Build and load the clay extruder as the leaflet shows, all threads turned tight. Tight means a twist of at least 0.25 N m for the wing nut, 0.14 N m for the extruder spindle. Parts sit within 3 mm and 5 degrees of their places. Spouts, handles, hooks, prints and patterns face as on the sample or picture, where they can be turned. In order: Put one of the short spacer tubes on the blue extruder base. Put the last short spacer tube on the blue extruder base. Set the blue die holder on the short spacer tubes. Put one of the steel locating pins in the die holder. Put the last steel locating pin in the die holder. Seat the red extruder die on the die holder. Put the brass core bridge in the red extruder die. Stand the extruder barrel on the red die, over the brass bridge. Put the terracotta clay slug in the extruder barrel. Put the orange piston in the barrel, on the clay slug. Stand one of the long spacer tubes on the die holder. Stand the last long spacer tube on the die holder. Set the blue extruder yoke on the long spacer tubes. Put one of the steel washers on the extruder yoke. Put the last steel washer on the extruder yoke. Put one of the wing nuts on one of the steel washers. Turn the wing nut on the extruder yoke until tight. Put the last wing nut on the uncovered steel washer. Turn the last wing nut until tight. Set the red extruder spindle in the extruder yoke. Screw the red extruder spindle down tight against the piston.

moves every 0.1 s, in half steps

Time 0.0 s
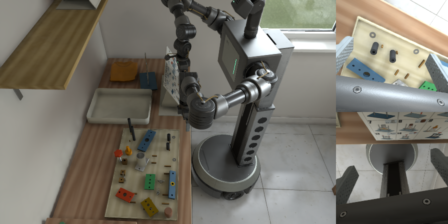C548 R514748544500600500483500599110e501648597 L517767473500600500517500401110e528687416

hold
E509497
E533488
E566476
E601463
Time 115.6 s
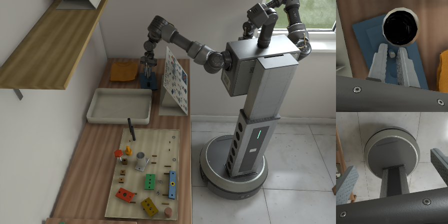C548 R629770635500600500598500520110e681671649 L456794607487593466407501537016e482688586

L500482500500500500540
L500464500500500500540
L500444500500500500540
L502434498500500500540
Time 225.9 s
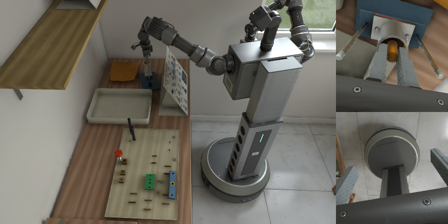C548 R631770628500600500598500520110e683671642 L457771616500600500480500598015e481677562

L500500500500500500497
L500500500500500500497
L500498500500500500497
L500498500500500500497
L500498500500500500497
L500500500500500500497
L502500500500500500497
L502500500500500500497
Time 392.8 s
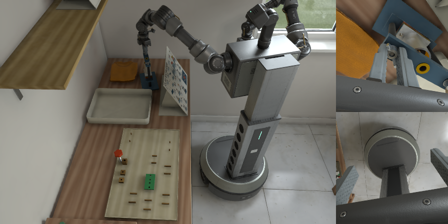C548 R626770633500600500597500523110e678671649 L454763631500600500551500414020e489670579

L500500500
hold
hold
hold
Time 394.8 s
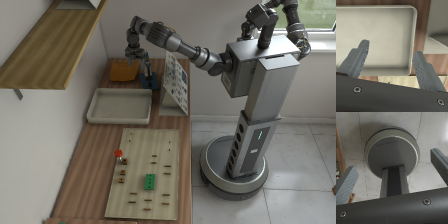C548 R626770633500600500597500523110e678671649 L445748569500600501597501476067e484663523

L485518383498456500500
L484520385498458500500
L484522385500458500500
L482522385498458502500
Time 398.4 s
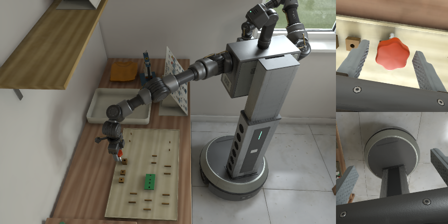C548 R626770633500600500597500523110e678671649 L425797442500600500514500599067e481717485

hold
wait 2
L500500500500500500493
hold
hold
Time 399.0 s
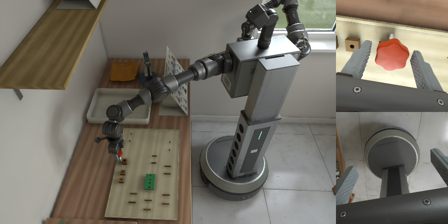C548 R626770633500600500597500523110e678671649 L425797442500600500514500599060e481718485

L502498500500500500493
hold
L502498498500500500493
L500500500
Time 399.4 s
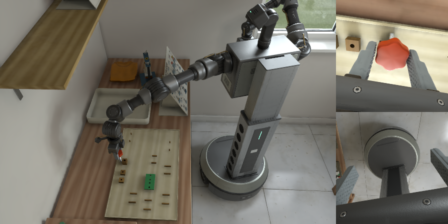C548 R626770633500600500597500523110e678671649 L426797442500600500514500599047e481717485

L500500500500500500493
hold
hold
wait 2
L500486500e503480494
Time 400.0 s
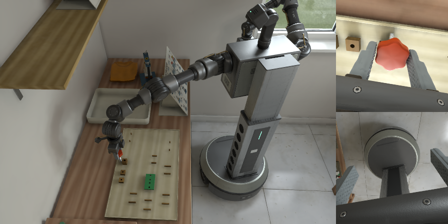C548 R626770633500600500597500523110e678671649 L425797442500600500514500599046e481717485

L501470504e505462493
L504446513500492500500e507444495
L507432527500484500500e508434501
L509424543500472500500
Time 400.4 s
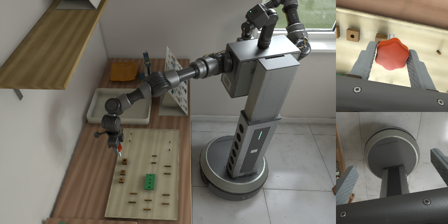C548 R626770633500600500597500523110e678671649 L426786446500600499506501600046e482707484

L511426560500464500500
L513432572502460500500
L514438578502460498500
L516444583502460498500
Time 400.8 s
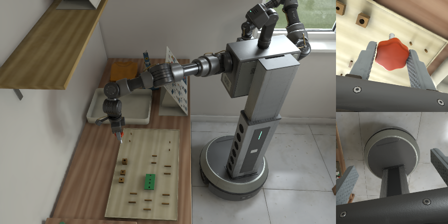C548 R626770633500600500597500523110e678670649 L428773460500600499479501598046e487693483

L515450587502458500500e532446490
L517456589502458500500e531444496
L517458589502458500500e524450503
L517462591502458500500e517456508
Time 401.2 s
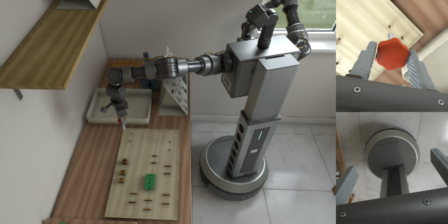C548 R626770633500600500597500523110e678671649 L431764477499600499453500588046e493682482

L517464591502458500500e515458512
L516468593502458498500e510462517
L516468593502460498500e505464523
L516470593502460500500e503470523
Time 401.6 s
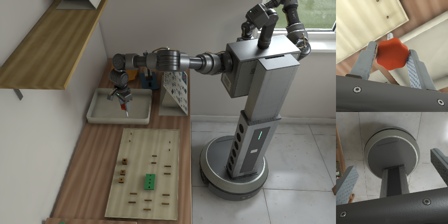C548 R626770633500600500597500523110e678670649 L434757496500600499430500571046e495674485

L516470593502458500500e499476522
L518472595500458500500e498474528
L516474593500460498500e494478531
L516476595502460500500e490482531
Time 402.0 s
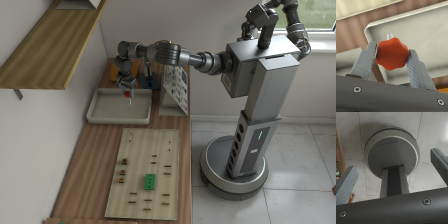C548 R626770633500600500597500523110e678671649 L438752514500600499413500549046e495669491

L516478595502458500500e491480535
L518478595502458500500e489480539
L518478595502460498500e485486542
L516478595502460498500e488480547
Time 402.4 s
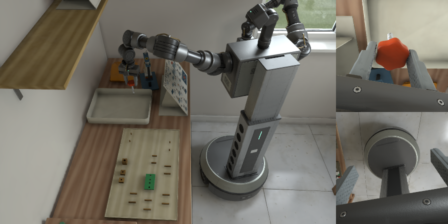C548 R626770633500600500597500523110e678670649 L441747534500600500403500523046e493665498

L516480595500458500500e487482553
L516482595500458500500e484490550
L518482597502458500500e485488555
L518484597502458500500e490480561
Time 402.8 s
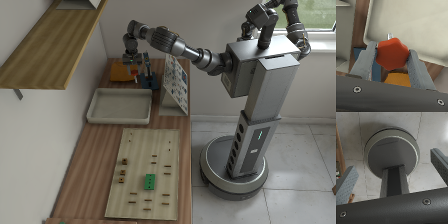C548 R626770633500600500597500523110e678671649 L444744553500600500400500494046e490662509

L518484595502460500500
L518486595502460500500
L516486597502458500500
L516488595500458498500
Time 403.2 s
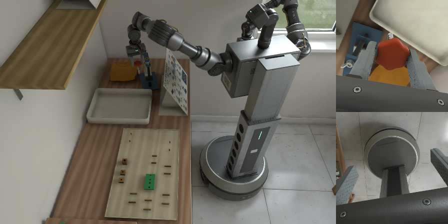C548 R626770633500600500597500523110e678671649 L448741572499600500406499466046e487660521

L516488597500458498500
L516490597500460500500
L518492597502460500500
L518494595502460500500
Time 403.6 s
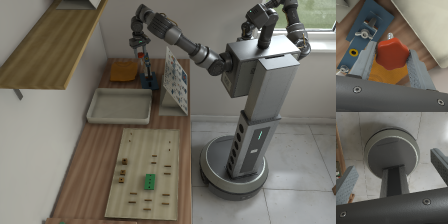C548 R626770633500600500597500523110e678670649 L451739591500600499419500441046e486660537

L516498595502460500500
L516502597502460500500
L516508593502462500500
L513514570500468500500
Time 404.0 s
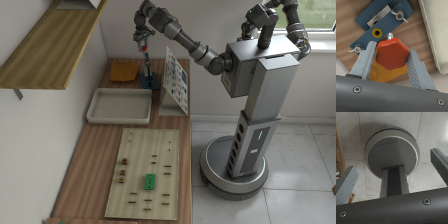C548 R626770633500600500597500523110e678670649 L454740610500600500438500421046e486661554

L507518543500478500500
L504512519502488500500
hold
hold
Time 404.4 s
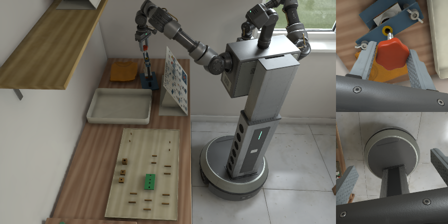C548 R626770633500600500597500523110e678671649 L455743614500600500445500417046e486663559

hold
hold
L503502504
L507504507
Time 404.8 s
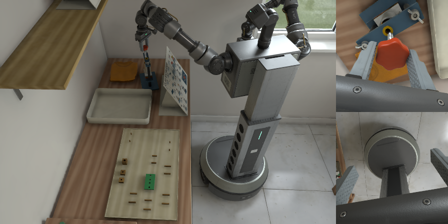C548 R626770633500600500597500523110e678671649 L455743615500600500444500417046e486663559

L511506509
L511506509
L507508505
L504510502
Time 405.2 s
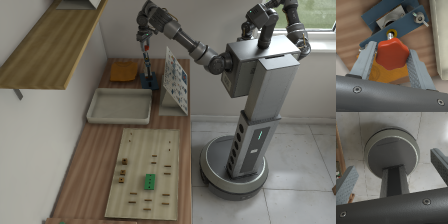C548 R626770633500600500597500523110e678671649 L457744616500600500444500417046e486663560

L500512500
L500510500
L500506500
hold
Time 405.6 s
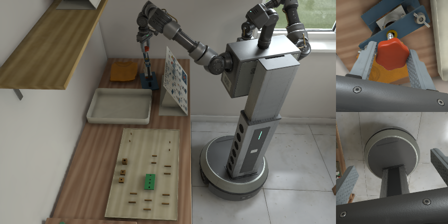C548 R626770633500600500597500523110e678670649 L457746616499600500444500417046e485664560

hold
hold
L500504500500542500500
L500504500500586500500
L500504498498608500500
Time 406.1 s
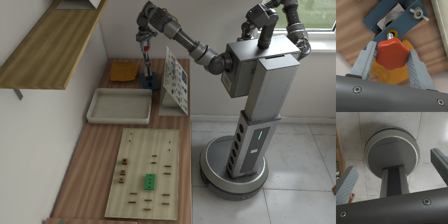C548 R626770633500600500597500523110e678671649 L457746616499600501424500434046e486663560

L500504498498612500500
L502504498498612498500
L502504500498612498500e507494507
L500506500498612500500
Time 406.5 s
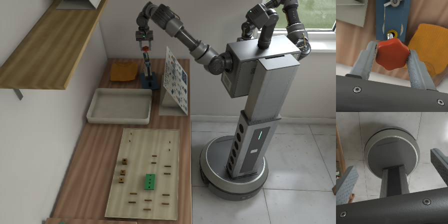C548 R626770633500600500597500523110e678671649 L457746616500600500400500505046e489660561

L500506500498612500500e500502502
L500506498498614500500
L500506498498612498500e498502500
L501506496498612498500e494506499
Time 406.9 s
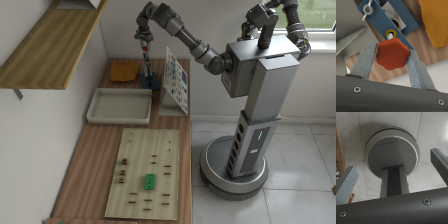C548 R626770633500600500597500523110e678670649 L457746616499600500432499573046e490659561

L500506498498612500500e496506501
L501506496498612500500e500502502
L501506496498612500500e499502504
L501506496498612500500e499502504
